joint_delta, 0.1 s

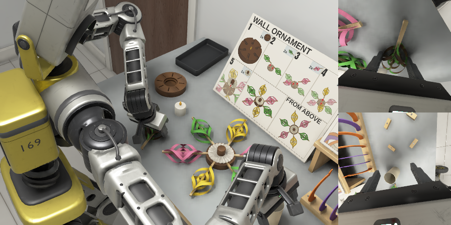R joints 90 93 -96 122 -110 77 -65, 373 -437 134, 28 -18 -94, -96 -14 -25, 84. L joints 82 10 -115 121 -125 93 -33, 315 47 21, 35 20 -91, -50 87 0, 63. Torso joints 383. Base. Camera -127 -742 974, 38 61 -70, 85 -53 0

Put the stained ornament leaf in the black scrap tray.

L510503512510514508499495
